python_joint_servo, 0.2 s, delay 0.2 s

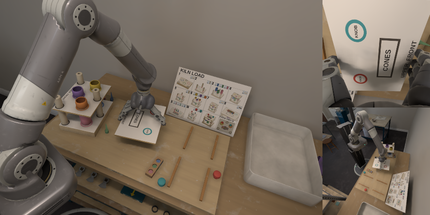R joints -10 36 -7 108 -3 43 -132, 582 48 958, -1 1 -100, -49 87 1, 152, tips 0 -111 163, 30 107 167, 0 107 168, -30 107 168. Torso joints 850. Base. Camera 56 -460 1711, 59 44 -67, 66 -75 8
arm.servo_j([-0.180, 0.627, -0.117, 1.878, -0.058, 0.752, -2.304])
arm.gripper.move(0.152)
arm.move_thumb(0.000, -0.111, 0.163)
arm.move_index(0.030, 0.107, 0.167)
arm.move_middle(0.000, 0.107, 0.168)
arm.move_ring(-0.030, 0.107, 0.168)
torso.move(0.850)
base.move(0.000, 0.000, 0.000)

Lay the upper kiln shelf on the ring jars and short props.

arm.servo_j([-0.278, 0.460, -0.159, 1.881, -0.138, 0.951, -2.280])
arm.move_thumb(0.000, -0.093, 0.173)
arm.move_index(0.030, 0.096, 0.172)
arm.move_middle(0.000, 0.096, 0.173)
arm.move_ring(-0.030, 0.096, 0.173)
